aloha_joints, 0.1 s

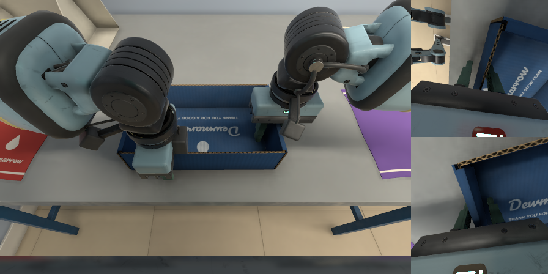R joints 125 38 -86 115 -90 93 -103, 467 -140 17, 0 0 -100, 0 100 0, 34. L joints 126 28 -87 125 91 -92 7, 392 73 20, 1 0 -100, 100 0 1, 30. Torso joints 257. Base. Head 0 56. Camera 230 0 364, 56 0 -83, 0 -100 0
[2.203, 0.490, -1.524, 2.178, 1.595, -1.606, 0.123, 0.27, 2.179, 0.663, -1.505, 2.013, -1.566, 1.623, -1.791, 0.31, 0.257, 0.000, 0.000, 0.000, 0.000, 0.979]

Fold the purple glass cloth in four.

[2.205, 0.490, -1.520, 2.180, 1.599, -1.608, 0.125, 0.27, 2.181, 0.663, -1.502, 2.012, -1.561, 1.625, -1.792, 0.31, 0.257, 0.000, 0.000, 0.000, 0.000, 0.979]
